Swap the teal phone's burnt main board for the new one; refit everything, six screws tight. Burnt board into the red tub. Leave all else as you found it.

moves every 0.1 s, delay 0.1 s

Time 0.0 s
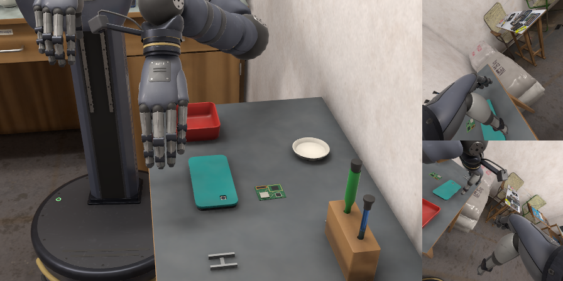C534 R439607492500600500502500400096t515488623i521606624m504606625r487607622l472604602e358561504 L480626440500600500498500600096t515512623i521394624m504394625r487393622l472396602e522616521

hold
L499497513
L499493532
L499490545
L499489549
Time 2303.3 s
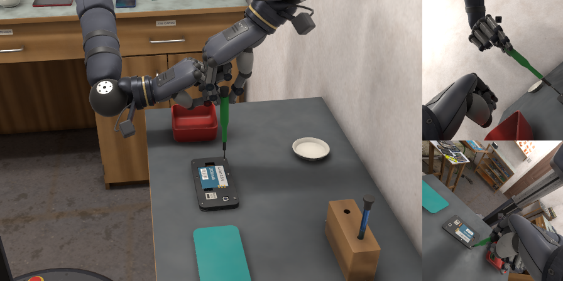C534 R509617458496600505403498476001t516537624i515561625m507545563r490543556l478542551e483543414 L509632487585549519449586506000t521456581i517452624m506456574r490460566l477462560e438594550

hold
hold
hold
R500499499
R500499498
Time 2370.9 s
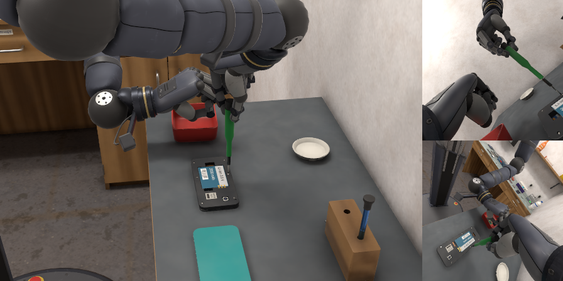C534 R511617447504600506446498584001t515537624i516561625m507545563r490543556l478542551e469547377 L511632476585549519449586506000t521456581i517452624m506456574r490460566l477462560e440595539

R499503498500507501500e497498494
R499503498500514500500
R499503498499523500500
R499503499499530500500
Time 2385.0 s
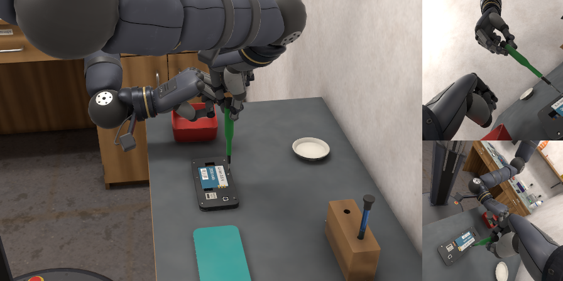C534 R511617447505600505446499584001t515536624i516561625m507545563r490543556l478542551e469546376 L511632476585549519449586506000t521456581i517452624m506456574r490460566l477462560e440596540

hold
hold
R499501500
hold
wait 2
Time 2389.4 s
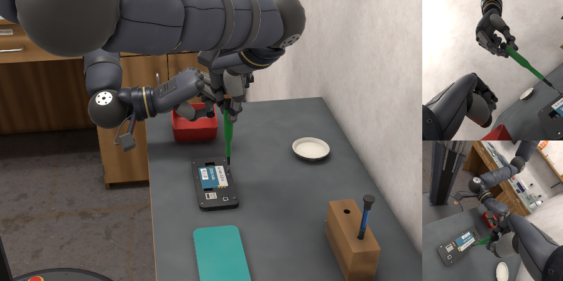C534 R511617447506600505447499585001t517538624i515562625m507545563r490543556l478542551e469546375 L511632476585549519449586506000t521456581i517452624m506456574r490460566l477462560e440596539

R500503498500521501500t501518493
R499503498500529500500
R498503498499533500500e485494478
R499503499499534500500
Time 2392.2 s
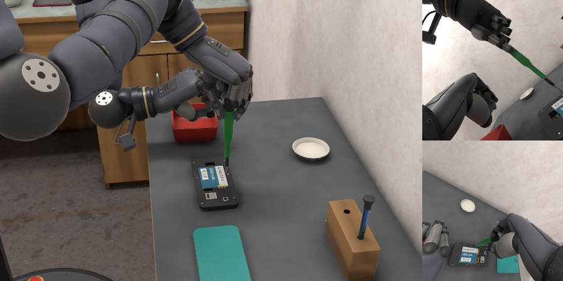C534 R510618447499600494596499472001t514537624i515562625m507545563r490543556l478542551e453574384 L511632476585549519449586506000t521456581i517452624m506456574r490460566l477462560e440595539

hold
hold
R499500499
R499499500
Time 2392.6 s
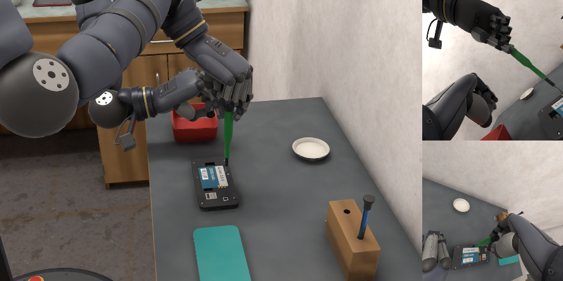C534 R510618447499600494594499465001t514537624i515562625m507545563r490543556l478542551e454574385 L511632476585549519449586506000t521456581i517452624m506456574r490460566l477462560e440595539

R500497500t504518493
R501496500500499500500
R501496500500489500500
R500498500500476500500
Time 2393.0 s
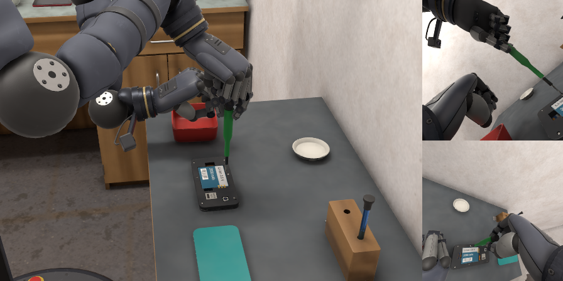C534 R510617447499600494594499467001t515537624i515562625m507545563r490543556l478542551e454573383 L511632476585549519449586506000t521456581i517452624m506456574r490460566l477462560e440595539

R500500499500461500500
R500500498500450500500e493470457
R499499498501445500500
R499500498501445500500
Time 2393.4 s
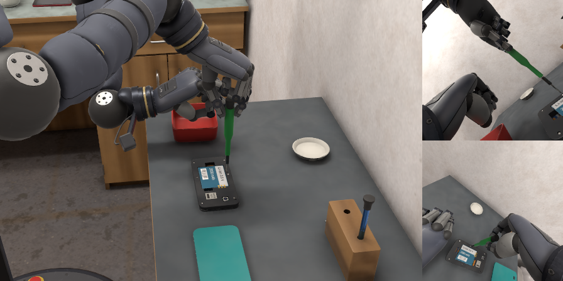C534 R510617447502600493599499517001t516537624i515562625m507545563r490543556l478542551e452566372 L511632476585549519449586506000t521456581i517452624m506456574r490460566l477462560e440595539

R500500499501451500500e507462477
R502499500501459500500e515461487
R502499500501463500500
R502499499501465500500
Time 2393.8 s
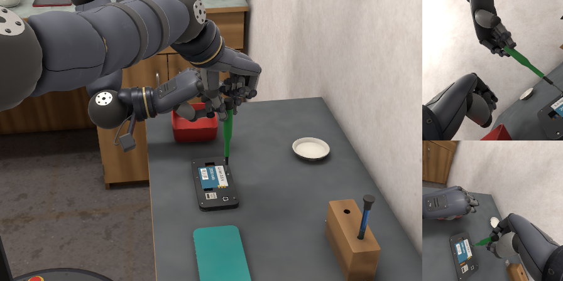C534 R510617447506600496557499582001t516537624i515562625m507545563r490543556l478542551e456547361 L511632476585549519449586506000t521456581i517452624m506456574r490460566l477462560e440596540

R502499498501467500500
R502499499500467500500
R501499500500464500500
R500499501501459501500e516505520
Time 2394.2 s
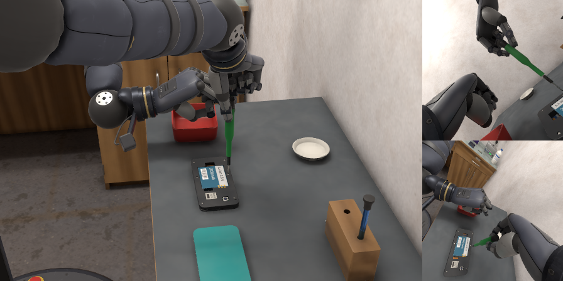C534 R511616446507600500511500599001t516537624i515562625m507545563r490543556l478542551e461544364 L511632476585549519449586506000t521456581i517452624m506456574r490460566l477462560e440596540

R500500502501455501500
R501499502500450500500
R501500502500446500500e528500543
R501500502500444500500
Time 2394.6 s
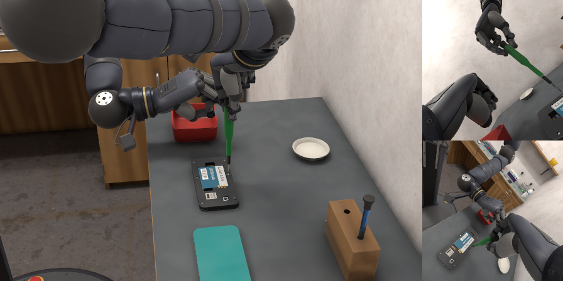C534 R511616446505600504454499589001t516537624i515562625m507545563r490543556l478542551e468546374 L511632476585549519449586506000t521456581i517452624m506456574r490460566l477462560e440596539

R501500501500443500500
R500500501499443500500e522494552
R500499501499445499500t501518493
R501500501499455499500
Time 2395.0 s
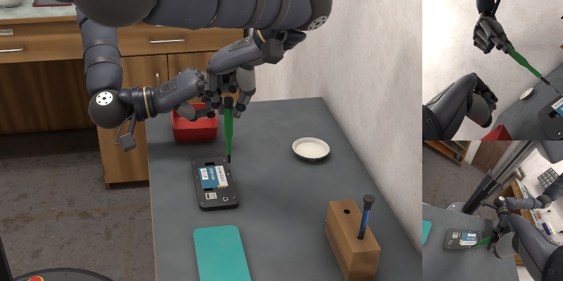C534 R511616447500600508403498526001t516537624i515562625m507545563r490543556l478542551e479544394 L511632476585549519449586506000t521456581i517452624m506456574r490460566l477462560e440596539

R501500500499467500500
R500501499499482500500
hold
R500502500
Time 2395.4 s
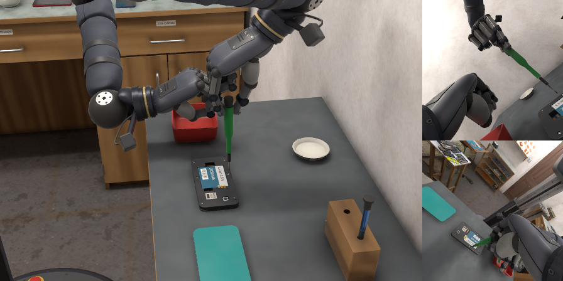C534 R511616447496600506403498476001t515537624i515562625m507545563r490543556l478542551e482543405 L511632476585549519449586506000t521456581i517452624m506456574r490460566l477462560e440595539

hold
hold
hold
R500499500499500501500
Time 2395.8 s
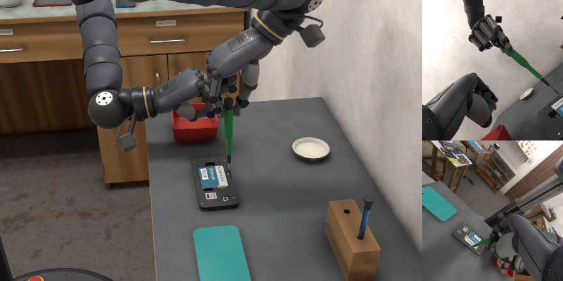C534 R511617448497600506403498476001t515537624i515562625m507545563r490543556l478542551e482543406 L511632476585549519449586506000t521456581i517452624m506456574r490460566l477462560e440595539

hold
R500500500499500501500
hold
R500501500
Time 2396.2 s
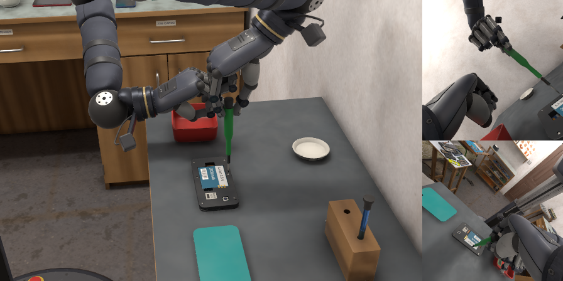C534 R511617448495600505403497476001t515537624i515562625m507545563r490543556l478542551e483543407 L511632476585549519449586506000t521456581i517452624m506456574r490460566l477462560e440595539

hold
hold
hold
R500501500
R500503500
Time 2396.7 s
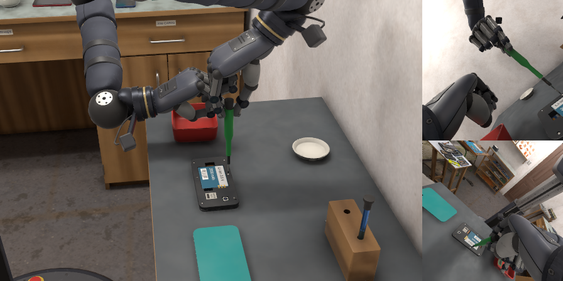C534 R511617447495600505403496476001t515537624i515562625m507545563r490543556l478542551e483543407 L511632476585549519449586506000t521456581i517452624m506456574r490460566l477462560e440595539

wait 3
R500502500
hold
hold
R500503499t503517494
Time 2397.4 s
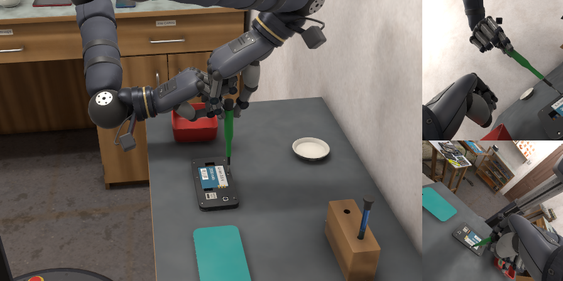C534 R511618448495600505403496476001t515537624i515562625m507545563r490543556l478542551e482544407 L511632476585549519449586506000t521456581i517452624m506456574r490460566l477462560e440595539

hold
hold
R500504500500501500500
R501504500500507500500e500499499
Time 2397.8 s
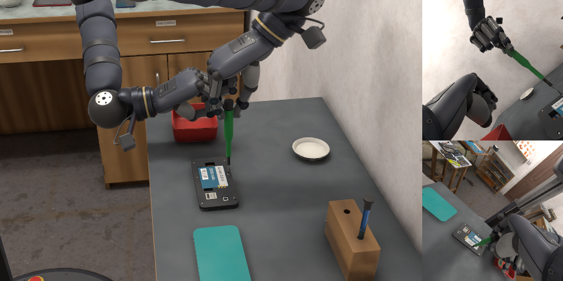C534 R511618447495600505403496476001t515537624i515562625m507545563r490543556l478542551e482544407 L510632476585549519449586506000t521456581i517452624m506456574r490460566l477462560e440595539

R501504500500514500500
R501504499500523500500
R500504498500530500500
R500504497500534500500
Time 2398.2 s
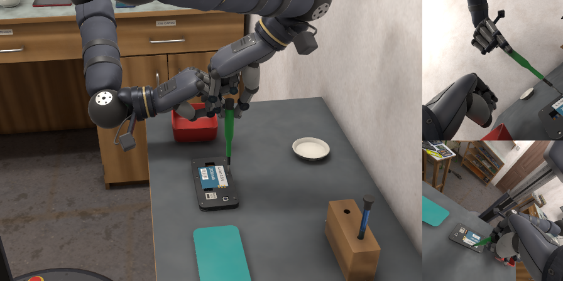C534 R511618448497600506400497501001t515537624i515562625m507545563r490543556l478542551e482544405 L510632476585549519449586506000t521456581i517452624m506456574r490460566l477462560e440595539

R499503497500535500500e490505468
R499504498500535500500
R499504499501534500500
R499503499501534500500e485504466
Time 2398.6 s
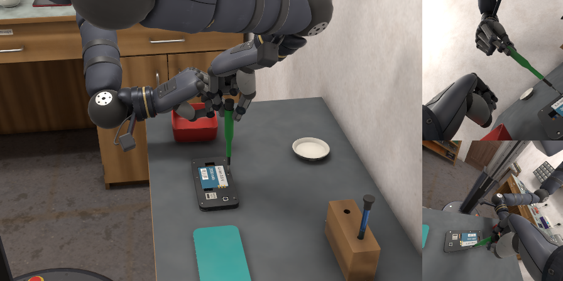C534 R511618447500600506413497549001t515537624i515562625m507545563r490543556l478542551e478546392 L510632476585549519449586506000t521456581i517452624m506456574r490460566l477462560e440595539

R499504498500533500500
R500504498500528500500
R500503499501520500500
R500503499500511500500
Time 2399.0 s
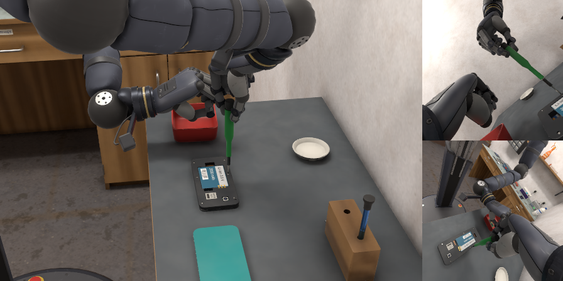C534 R511618447503600506443497582001t515537624i515562625m507545563r490543556l478542551e470547378 L510632476585549519449586506000t521456581i517452624m506456574r490460566l477462560e440596540

R500504499500504501500
hold
hold
R500503499500507500500
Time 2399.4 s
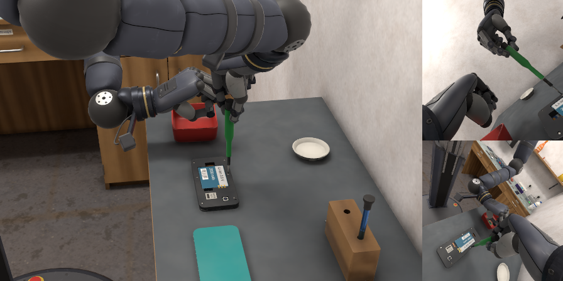C534 R511618447503600506446496584001t515537624i515562625m507545563r490543556l478542551e469547377 L511632476585549519449586506000t521456581i517452624m506456574r490460566l477462560e440596540

R499504499500515500500
R499504499500524500500e487496480
R499504498499530500500
R498504498499533500500
